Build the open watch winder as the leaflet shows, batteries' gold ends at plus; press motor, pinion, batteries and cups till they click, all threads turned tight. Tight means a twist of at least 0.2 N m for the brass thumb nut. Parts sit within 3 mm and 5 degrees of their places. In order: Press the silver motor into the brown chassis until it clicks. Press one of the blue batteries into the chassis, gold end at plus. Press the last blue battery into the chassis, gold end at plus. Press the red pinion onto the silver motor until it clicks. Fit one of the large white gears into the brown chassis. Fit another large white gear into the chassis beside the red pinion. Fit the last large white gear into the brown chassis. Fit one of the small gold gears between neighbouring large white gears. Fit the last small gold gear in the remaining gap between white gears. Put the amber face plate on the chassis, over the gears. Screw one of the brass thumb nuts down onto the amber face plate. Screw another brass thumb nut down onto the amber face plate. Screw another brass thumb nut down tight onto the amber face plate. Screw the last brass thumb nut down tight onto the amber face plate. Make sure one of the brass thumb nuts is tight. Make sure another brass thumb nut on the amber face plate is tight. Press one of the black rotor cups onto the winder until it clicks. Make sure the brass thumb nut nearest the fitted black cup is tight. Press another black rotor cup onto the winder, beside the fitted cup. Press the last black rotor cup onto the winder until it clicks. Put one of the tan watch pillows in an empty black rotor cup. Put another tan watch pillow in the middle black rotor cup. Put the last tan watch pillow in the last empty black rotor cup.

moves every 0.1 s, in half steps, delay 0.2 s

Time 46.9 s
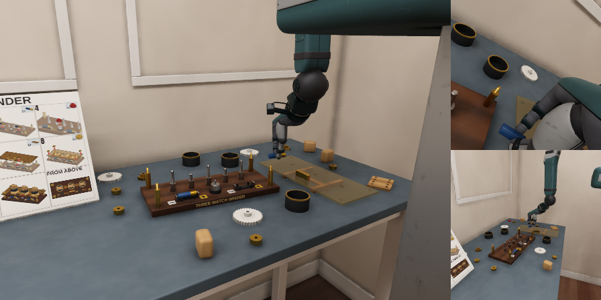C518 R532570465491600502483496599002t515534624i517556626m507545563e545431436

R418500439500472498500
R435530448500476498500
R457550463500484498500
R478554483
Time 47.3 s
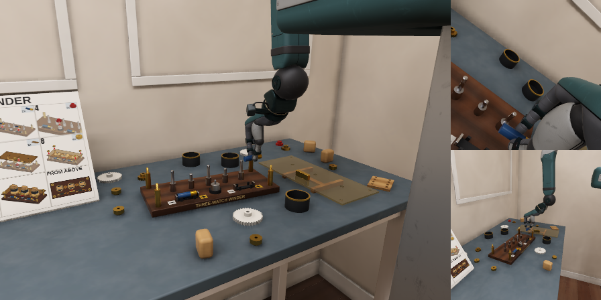C518 R515571453494600502463496593002t515534624i517556626m507545563e531431431

R493540495
R498518500t503515496
R498504500500500500500
hold
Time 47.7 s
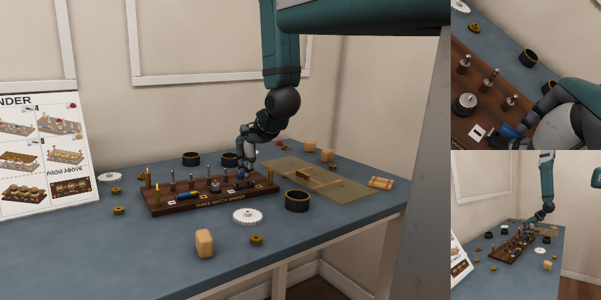C518 R513579451494600501460496592002t515534624i517556626m507545563e528440431

hold
R500502500500502502500
R502506500
R502510500498504502500
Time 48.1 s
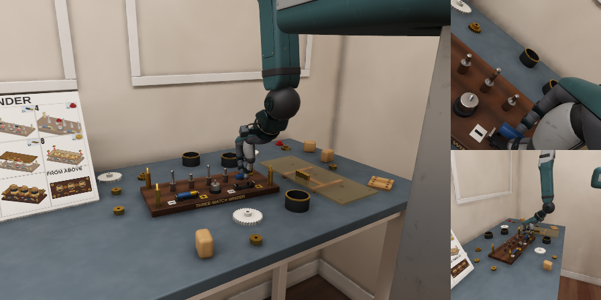C518 R512579451493600501460496592002t516533625i517556626m507545563e528440431

R500512500498504502500
R500512500500502502500
R500510500
R502510502
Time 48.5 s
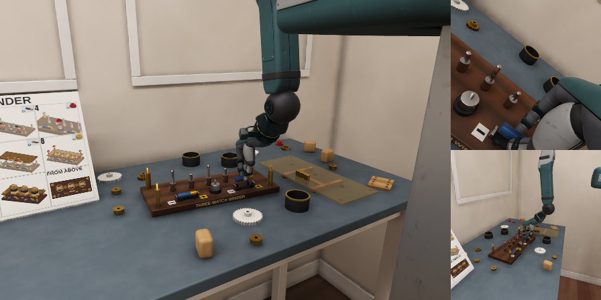C518 R512582450492600500462497593002t516533625i517556626m507545563e528442431

R502512500
R500512500
R500510500
R500510500
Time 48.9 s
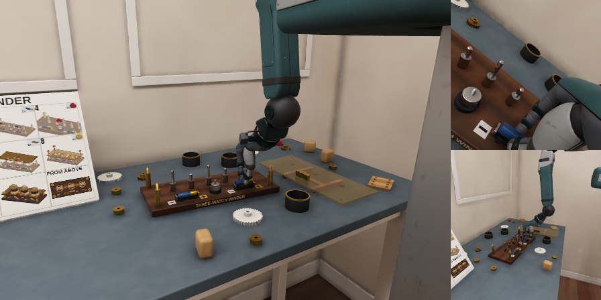C518 R513584451492600501462496593002t515533625i517556626m507545563e528445431

R500498500
hold
Rt503516495
hold
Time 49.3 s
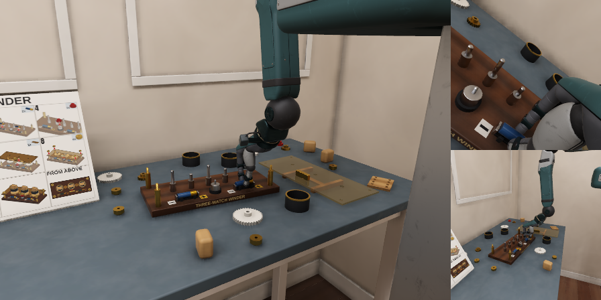C518 R513584451492600501462496593002t515533625i517556626m507545563e528445431

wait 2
R498502500t504521492i503479491
R498506500t504526489i504475488
R500512500t505526489
R498514500i504474488
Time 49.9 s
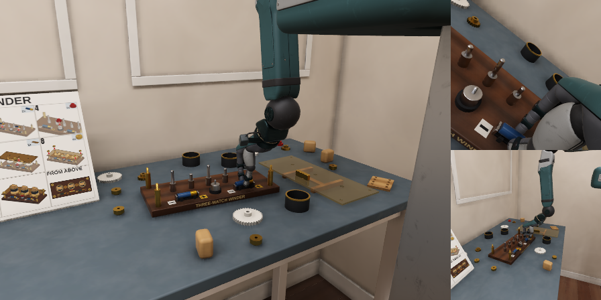C518 R513585451492600501462496593001t516534625i517556626m507545563e528446431

R498516500
R500516500
R500514500
R500514500
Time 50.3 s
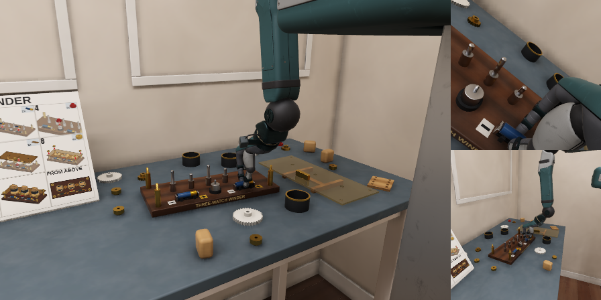C518 R512586451492600501462496593001t515534624i516556626m507545563e528447431

R500516500
R500514500
Rt502525490i505473487
hold
